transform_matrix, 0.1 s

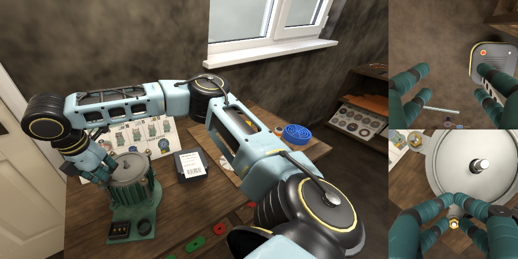R 490 -125 189, 7 -16 -98, -91 -41 0, 0, tips 18 -6 131, 19 7 131, -19 14 131, -19 -12 131. L 303 401 241, 0 0 -100, 0 -100 0, 56, tips 19 36 131, 19 -36 131, -19 -37 131, -19 36 131. Base. Head -49 37. Camera 109 -64 574, 52 -60 -61, -76 -65 0
right matrix: 0.403 -0.912 0.071 0.490 -0.899 -0.409 -0.158 -0.125 0.173 0.000 -0.985 0.189; gripper: 0.000; thumb: 0.018 -0.006 0.131; index: 0.019 0.007 0.131; middle: -0.019 0.014 0.131; ring: -0.019 -0.012 0.131
left matrix: 1.000 0.002 0.003 0.303 0.002 -1.000 -0.003 0.401 0.003 0.003 -1.000 0.241; gripper: 0.056; thumb: 0.019 0.036 0.131; index: 0.019 -0.036 0.131; middle: -0.019 -0.037 0.131; ring: -0.019 0.036 0.131
base: 0.000 0.000 0.000
head: -0.861 0.654

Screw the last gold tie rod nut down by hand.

right matrix: -0.252 -0.967 -0.045 0.478 -0.952 0.256 -0.168 -0.126 0.174 0.001 -0.985 0.189; thumb: 0.018 -0.004 0.130; index: 0.019 0.005 0.129; middle: -0.019 0.010 0.129; ring: -0.019 -0.007 0.130
left matrix: 1.000 0.003 0.003 0.303 0.003 -1.000 -0.003 0.401 0.003 0.003 -1.000 0.241; index: 0.019 -0.037 0.131
head: -0.860 0.654
